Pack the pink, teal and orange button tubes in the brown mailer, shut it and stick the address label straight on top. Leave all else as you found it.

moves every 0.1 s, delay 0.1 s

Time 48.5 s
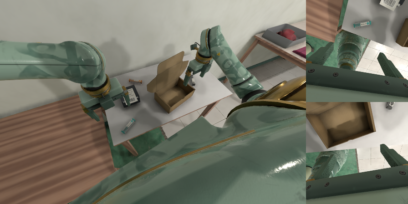C557 R555608357500600500585501553110e596582306 L463589300501600500585499553110e404512263

hold
B500498499
B502492498
R501500500 B503484497
B505476495
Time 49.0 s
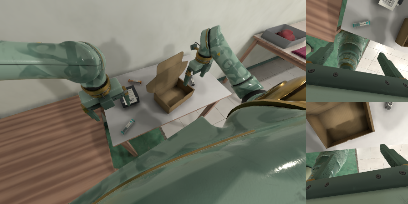C557 R555608357500600500585500553110e596582306 L463589301501600501585499553110e404512263

L502500501 B506468492
B508461491
B508455490
B509451489
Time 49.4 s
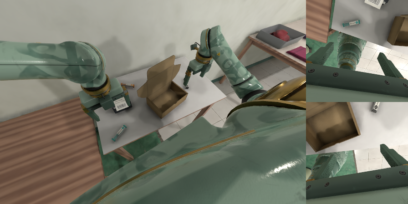C557 R555608357500600500585500553110e595582305 L463589300501600500585499553110e403512262

B510447488
B511444487
B511442486
B511443486
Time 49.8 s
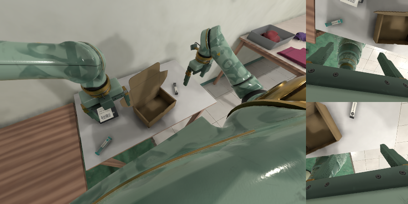C557 R555608357500600500585500553110e594582304 L463589300501600500585499553110e402512261

B510444487
B510446488
B510450489
B509454489
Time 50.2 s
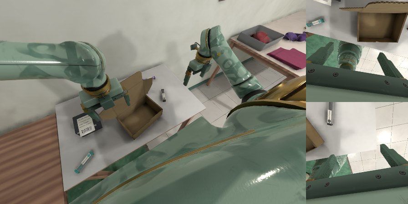C557 R555608357500600500585501553110e594582304 L463589300500600500585499553110e402512261

B507460491
B506466492
B505473494
B504481496
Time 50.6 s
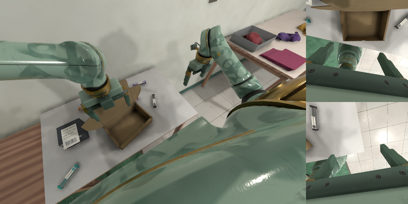C557 R554608356499600500585501553110e595582305 L463589300500600500585500553110e403512262

B503490498
hold
hold
hold
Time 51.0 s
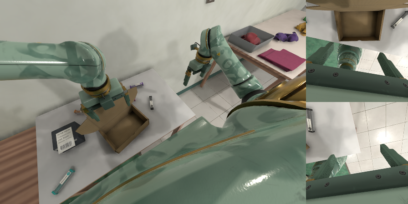C557 R555608356500600499585501553110e596582306 L463589300500600500585499553110e405512263

hold
hold
hold
hold
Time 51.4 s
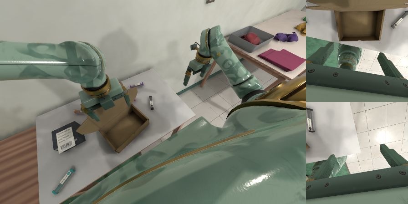C557 R555608356500600500585501553110e596582306 L463589300501600500585499553110e404512263

hold
R500499500 L500502500
Re503501503 L500506500e499506501
R500500499 L500507500e499507501
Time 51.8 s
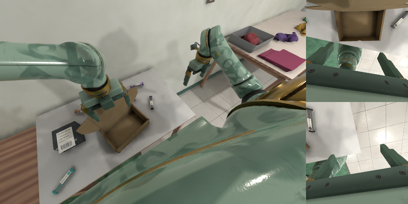C557 R555608357500600500585501553110e596582306 L463590300501600500585499553110e404512263

L500505499e499507501
Le501502501
hold
L500499500
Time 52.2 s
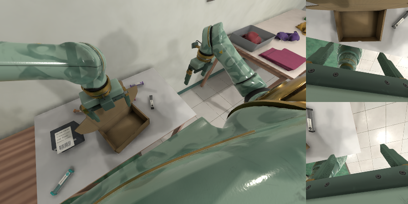C557 R555605356500600500585501553110e598580306 L464589300500600500585499553110e405512263

R500500500
hold
R500502500 L500502499
R500507499e500507501 L500507499e502501501
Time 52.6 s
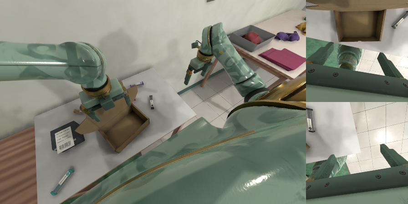C557 R555606356500600500585501553110e598580306 L464589300501600500585499553110e405512263

R500515499e501515501 L500515500e503505502
R500523500e500522501 L500523500e503512504
R500527501e498526499 L500527500e502516505
R500526500e498525499 L500526500e501517505
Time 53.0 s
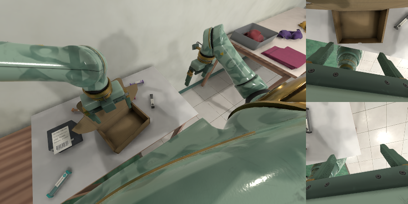C557 R556607354500600499585501553110e599579304 L465590298501600500585499553110e406508262

R500523500e499523500 L500522500e500516505
R500522500e499522501 L500520500e500515504
R499524500499500499500e499522502 L500521499e500516505
R499525500e499521503 L500520499e500515505
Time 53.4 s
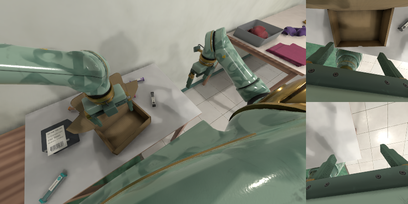C557 R558608352500600499585501553110e600581301 L466591296501600500585499553110e408505262

R499525501498500499500e499521503 L500519500e501514505
R500523500498500499500e499520503 L500518500e501512504
R500517500e501516505 L500513499e501509503
R500508500e502509504 Le502502500
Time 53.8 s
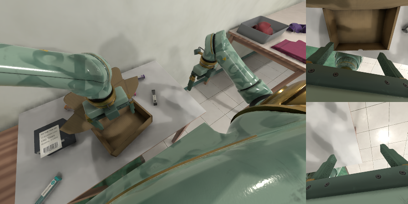C557 R559609349501600497585501553110e601581300 L468591293500600500585499553110e411503261

L501500499
hold
hold
hold
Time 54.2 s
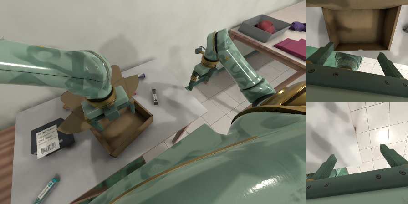C557 R560608349501600497585500553110e602580300 L469588292500600500585499553110e412500260

L487492491501497501460
L474483482502494502460
L460477476503492502460
L451476476503491501462
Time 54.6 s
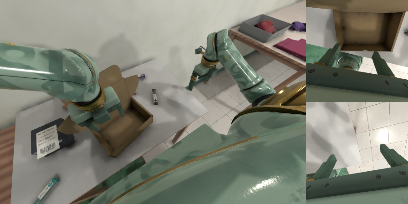C557 R560608348501600497585501553110e602580300 L462584287499600503582500557070e408497255

L444477481503490500500
L441479487503491499500
L438485496502491499500
L437491506502490500500
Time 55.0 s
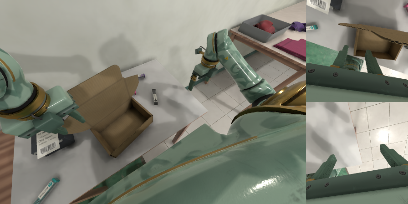C557 R560608348501600497585501553110e602581300 L438575281499600508574495568042e391492233

L438499517502489502500
L441506524502489504500
L446515532502487506500
L452523538502485508500
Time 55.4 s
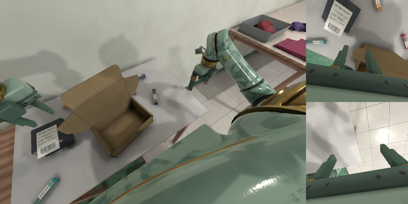C557 R560608348501600497585501553110e602581300 L413575289495599510562495578042e383498222

L463532542502484510500e507519538
L472539544502484512500e511528547
L481544545503483512500e517530551
L487546544503483512500e521536549
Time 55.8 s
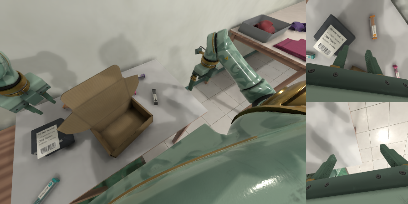C557 R560608348501600497585500553110e602580300 L399589306480597509543500590042e385506236

L492548540504484512500e525541547
L494548536504485511500e526546540
L495542527504489508500e521544529
L495532517503492505500e514534516
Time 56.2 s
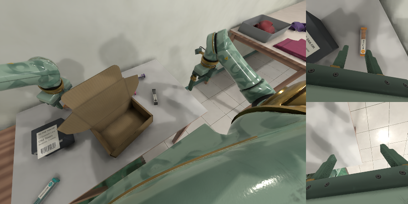C557 R560608349501600497585500553110e602580300 L395609323464593506521502598042e395523255

L497517508502496503500
L499506502
hold
hold
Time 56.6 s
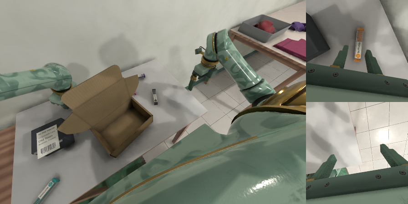C557 R560608349501600497585500553110e602581300 L394615326460591506516501599042e399532260

L498513504501495500500
R500500499 L496524507501490500500
L493528506500492500500
L491524503
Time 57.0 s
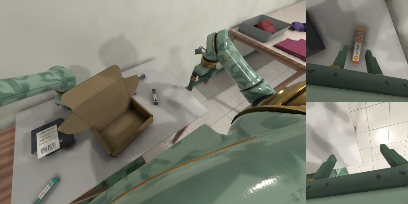C557 R560608348501600497585500553110e602581300 L393622328460592503507500600042e402537262

L492518501
L495512500
L498505501
L500502500
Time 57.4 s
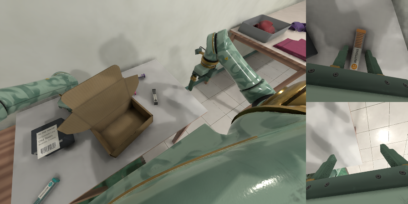C557 R560608348501600497585500553110e602581300 L390629328460592502506500600042e405544263

hold
L500499499500500500474
hold
hold
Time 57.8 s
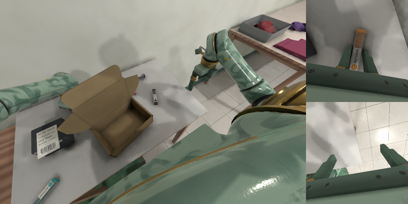C557 R560608348501600497585500553110e602581300 L390629328460592502506500600020e405545263

hold
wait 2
L501486500
L501470499
L502455496e488465494
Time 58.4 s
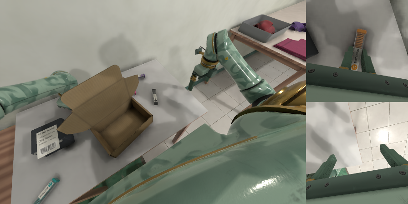C557 R560608348501600497585501553110e602581299 L390626328460591503506500600020e404543263

L503447493499500499500e488458492
L505442490498500498500e487458488
L507442487498500497500e488460486
L510443484497501496500
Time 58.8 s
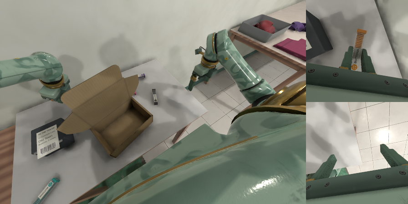C557 R560608348501600497585501553110e602581300 L392603325461592502507501600020e399527259

L513443482497501496500
L517445481497503495500
L520447480497506495500
L524449479497508495500
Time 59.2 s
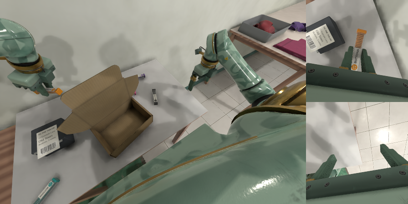C557 R560608348501600497585501553110e602581300 L398580318467594501511503599020e395511252

L528451479497509495500
L534454479498509495500
L538457480499509496500
L543461482499509497500
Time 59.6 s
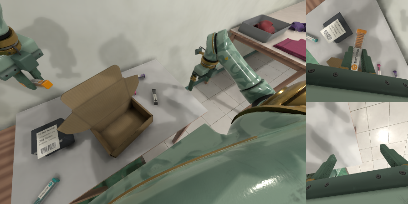C557 R560608348501600497585501553110e602581300 L410560309473596503524504597020e395497243

L547465484499509497500
L551470485500509498500
L553475486501508499500
L556483486502508500500
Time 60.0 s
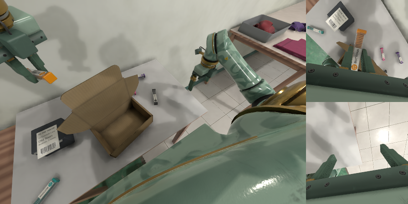C557 R560608348501600497585500553110e602581300 L430546302476597506537503593020e401486240

L557492487502508501500
L555506488502507502500
L550520489503507502500
L536537490503507502500e516507521
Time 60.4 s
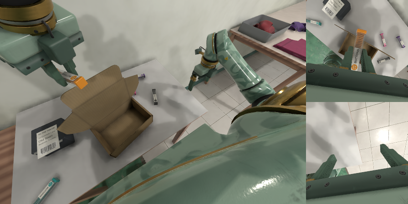C557 R560608348501600497585500553110e602581300 L453546297474596512546501589020e412478242

L522549491503507503500e509516524
L510556493503507503500e505521525
L503559494503508503500e503524524
L497558495503508503500e500529524
